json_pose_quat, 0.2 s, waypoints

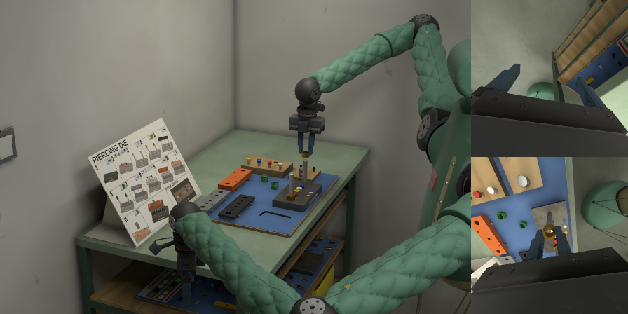R 452 -515 164, 0 -1 -100, -91 42 -1, 23. L 814 92 -3, 0 0 -100, 0 -100 0, 110. Base. Camera 682 1642 960, 0 -94 -35, -100 0 0
{"right": {"position": [0.452, -0.515, 0.164], "rotation": [0.000, -0.539, 0.842, -0.004], "gripper": 0.023}, "left": {"position": [0.814, 0.092, -0.003], "rotation": [0.001, -1.000, 0.000, 0.001], "gripper": 0.110}, "base": [0.000, 0.000, 0.000]}

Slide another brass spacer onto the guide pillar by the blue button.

{"right": {"position": [0.453, -0.516, 0.158], "rotation": [0.000, -0.541, 0.841, -0.003], "gripper": 0.000}, "left": {"position": [0.815, 0.091, -0.003]}, "base": [0.000, 0.000, -0.001]}
